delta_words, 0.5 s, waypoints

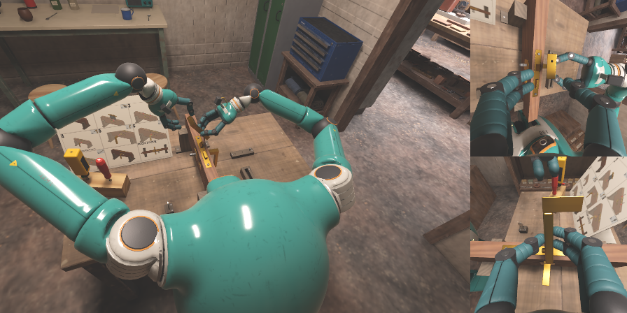R -57 591 637, -75 56 -34, -42 -1 91, 8, tips 0 -13 145, 12 13 146, -12 12 146. L -120 515 609, 45 81 37, 74 -57 35, 45, tips 0 31 145, 12 -31 147, -12 -31 147. Base. Camera 856, 8 75 66, 99 -11 0

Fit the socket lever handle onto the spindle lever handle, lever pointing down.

R right 0 close 8t500523488i500483492m500482491 L right 20 down 32 away 25 tipnear 1 close 1t500500500i500500500m500500500 B500500500
